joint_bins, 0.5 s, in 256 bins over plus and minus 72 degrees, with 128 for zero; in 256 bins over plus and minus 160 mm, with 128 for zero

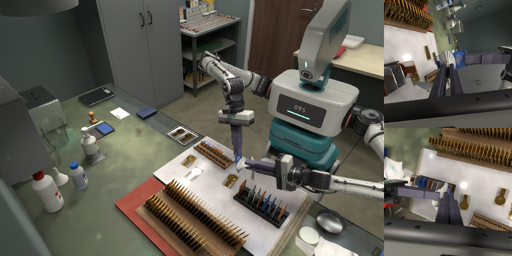R joints 126 36 -104 99 119 -75 55, 471 -86 244, 18 28 -94, 12 -96 -26, 1. L joints 74 48 -78 110 131 -29 32, 459 -38 198, 12 -96 -26, -6 -27 96, 10. Torso joints 250. Base. Camera 1140 313 942, -57 -55 -60, -68 73 -3

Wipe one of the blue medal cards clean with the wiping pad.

128 128 128 128 128 128 128 0 132 127 122 131 127 134 131 0 127 128 128 128
